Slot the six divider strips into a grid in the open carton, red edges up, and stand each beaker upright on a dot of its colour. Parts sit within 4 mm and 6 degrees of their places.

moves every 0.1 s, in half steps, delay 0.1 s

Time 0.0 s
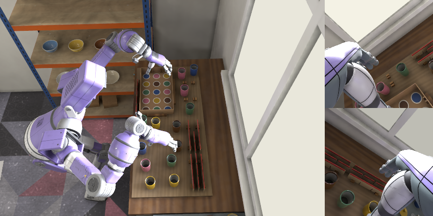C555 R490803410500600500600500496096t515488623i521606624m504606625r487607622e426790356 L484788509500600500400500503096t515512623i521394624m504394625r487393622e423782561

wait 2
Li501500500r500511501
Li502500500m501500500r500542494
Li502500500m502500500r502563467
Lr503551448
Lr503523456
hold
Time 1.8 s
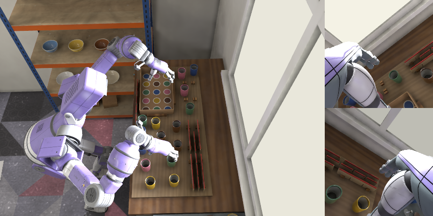C555 R491803396500600500600500494096t515488623i521606624m504606625r487607622e426790343 L488788495500600500400500506096t515512623i523394624m506394625r490460567e428782548

B509465488
B509464488
B509465488
B508467488
B508470489
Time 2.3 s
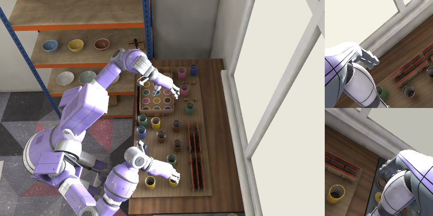C555 R492803370500600500599500489096t515488623i521606624m504606625r487607622e425790321 L494788469500600500401500510096t515512623i523394624m506394625r490460567e436782525

B507474491
B506477492
B505482494
B503488496
B501494497
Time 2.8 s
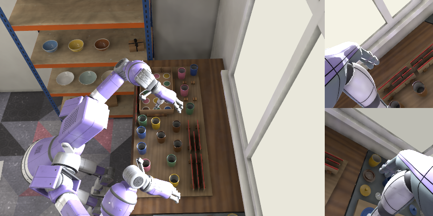C555 R491803351500600500599500486096t515488623i521606624m504606625r487607622e423790304 L497788450500600500401500514096t515512623i523394624m506394625r490460567e442782508

hold
hold
hold
hold
hold
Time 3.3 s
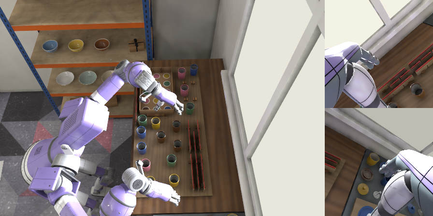C555 R491803349500600500599500485096t515488623i521606624m504606625r487607622e422790303 L497788448500600500401500514096t515512623i523394624m506394625r490460567e442782506

hold
hold
R500494500 L500494500e507504496
R500480500e505494503 L497480500e520510489
R498466501e508486506 L498466501e526504481
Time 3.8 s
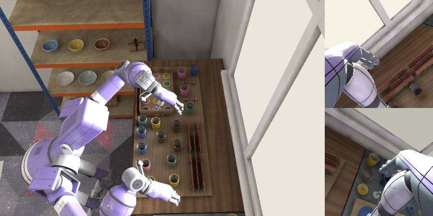C555 R491802349500600500599500485096t515488623i521606624m504606625r487607622e422790303 L497787448500600500401500514096t515512623i523394624m506394625r490460567e443782506

R498452501e508474509 L500452500e528496474
R500450500499500498500e505468509 L500450500e525488474
R499454498e502464506 L500454500e519482479
R500460500500500500500e498464504 L500460500e514480483
R501462502e499464506 L500462500e513482481
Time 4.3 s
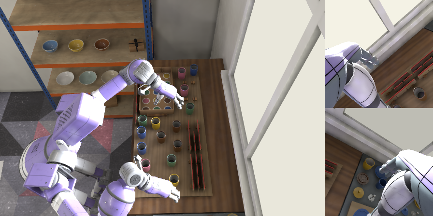C555 R491789349501600500599499485096t515488623i521606624m504606625r487607622e424783305 L497774448500600500401500514096t515512623i523394624m506394625r490460567e449780500

R503470500e500470503 L502470499e510484484
Re498484501 L504488499e505492496
R502498499501500502500
hold
R500498500500500500500
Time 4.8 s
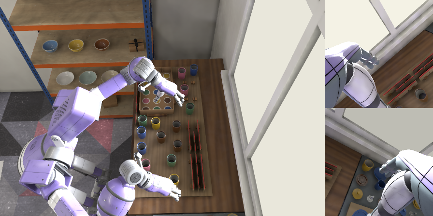C555 R491784349500600500599500485096t515488623i521606624m504606625r487607622e424776305 L497770448500600500401500514096t515512623i523394624m506394625r490460567e451776497

hold
Lt500499500i501503501m500501500
L506508498t500494501i501510501m500507500
L515522496499498498500t500489501i500515501m500512500e493500511
L525540493500496497500t500486501i500512500m500512500e486502521
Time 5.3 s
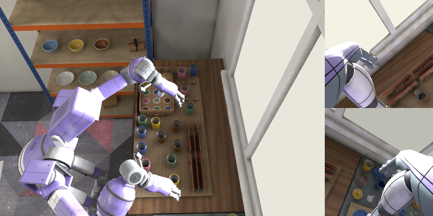C555 R491784349500600500599500485096t515488623i521606624m504606625r487607622e424776305 L498771447500600500401500514094t515508624i524402626m506398625r490460567e451777497

L532554489499496496500t500487500i500511500m500512500e491512518
L538564487498494494500t500488500i500511500m500512500e497526513
L543568486499494496500t500487500i500511500m500512500e504532505
L543568486499494496500t500487500i500511500m500512500
L544570485499494493500t500489500i500512500m500512500
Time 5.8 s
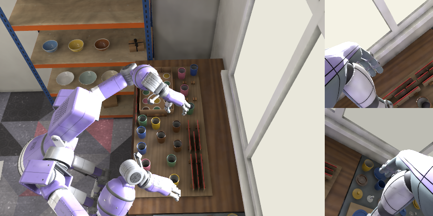C555 R491784349500600500599500485096t515488623i521606624m504606625r487607622e424776305 L508787444504600500401504509054t515488624i524421626m506418625r490460567e450781501

L544570485499494493500t500490500i500512500m500512500
L543570486501494494500t500491500i500513500m500512500
L543570486501494494500t500490500i500506500m500512500
L543570486499494496500t500490500i500506500m500505500
L540570486498494494500t500496500i500504500m500505500
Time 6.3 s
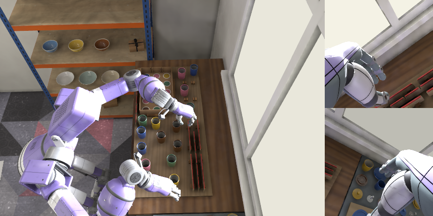C555 R491784349500600500599500485096t515488623i521606624m504606625r487607622e424776305 L520806440509600500400509504021t515472625i524437626m506437626r490460567e452791498

L537574488499494493500t500496500m500503500
L532574489501496494500t500496499i499503499m500503499r500499499
L530576489501496494500t500499500i500501500m500501500
L525568493501496494500t500497499i500501499m500502499
L519556495499496496500t501491497i500504498m500505498r500500498
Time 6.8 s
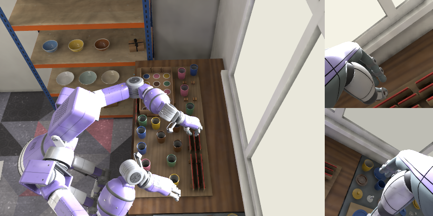C555 R491784349500600500599500485096t515488623i521606624m504606625r487607622e424776305 L530827437514599500401514499011t515467624i524441625m506440625r490459566e454801495

L513552494t500499500i500499500m501500500r500501500
L510550497r500500501
L509550498r500500501
L509550498
L506550498e497516497
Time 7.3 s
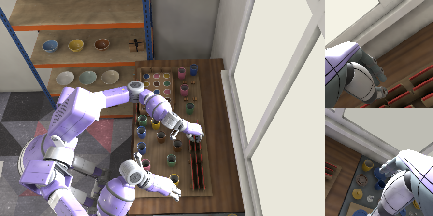C555 R491784349500600500599500485096t515488623i521606624m504606625r487607622e424776305 L533841436515599500401515498009t515465624i524441625m507441625r490460566e453809493

L503550497e497514497
L503546500
L502538499
L502522499
L500508500
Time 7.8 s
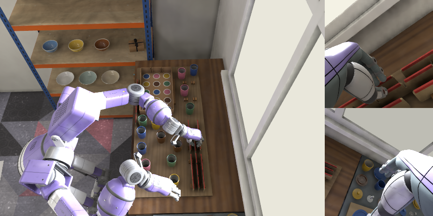C555 R491784349500600500599500485096t515488623i521606624m504606625r487607622e424776305 L534853435515599500401515498010t515465624i524441625m507441625r490460566e452813492

hold
hold
L500512500
L502522499
L502524499
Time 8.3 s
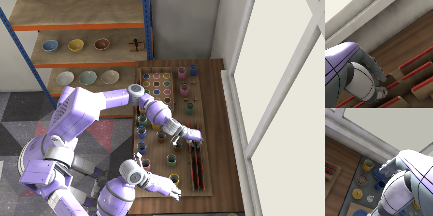C555 R491784349500600500599500485096t515488623i521606624m504606625r487607622e424776305 L534855435515599500401515498010t515465624i524441625m507441625r490460566e452814492

L500518500
L499512498
hold
hold
hold
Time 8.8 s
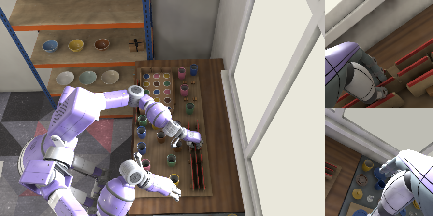C555 R491784349500600500599500485096t515488623i521606624m504606625r487607622e424776305 L534859435515599500401515498010t515465624i524441625m507441625r490460566e452816491

Lt500496500i500505500m500505500
hold
Lt500496500i500505500m500505500
Lt500496500i500505500m500505500
L501488502t500499500i500502500m499501500
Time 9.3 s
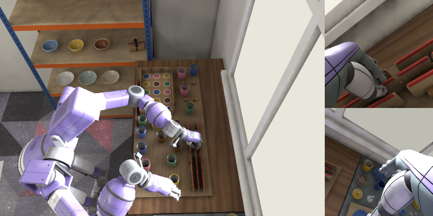C555 R491784349500600500599500485096t515488623i521606624m504606625r487607622e424776305 L534858435515599500401515498002t515462624i524445626m507445625r490460566e452816491

L500466503t501492497i499504498m499503498r500500499
L494444515t501485494i498506497m499506496r500500497
L485430538501502502500t502482493i498507497m499507496e492462538
L475426561i498508496m499508496r500500497
L468444581500500503500r500500497
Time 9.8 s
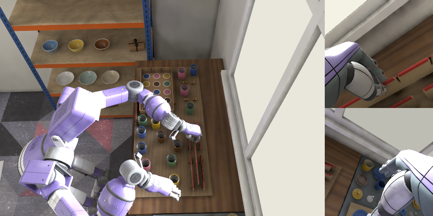C555 R491784349500600500599500485096t515488623i521606624m504606625r487607622e424776305 L532845441515599500401515498000t515460624i523447625m506447625r490460563e451811496

L464460592
L462472596500500503500i498508497r500500497
L462480598
L460486600500500503500r500499497
L460490603e426472561
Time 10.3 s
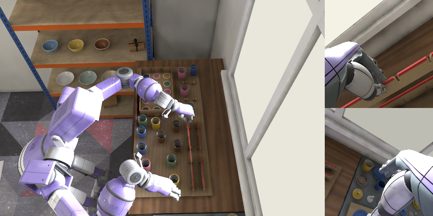C555 R491784349500600500599500485096t515488623i521606624m504606625r487607622e424777305 L522836467513599500401513498000t515460624i523446625m505447625r490460559e437805514

L460492600500500503500e425470554
L459494601t501484494r500499498e424472546
L459496601500500503500e426470540
L460496603
L463496600500500503500
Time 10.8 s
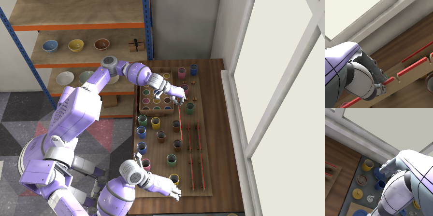C555 R491784349500600500599500485096t515488623i521606624m504606625r487607622e424776305 L511834494511599500401511498000t515460624i523446625m505447625r490458556e417797529

L460496603
L460496600501500502500
L460496600501500502500
L460498600500500503500
L460502603
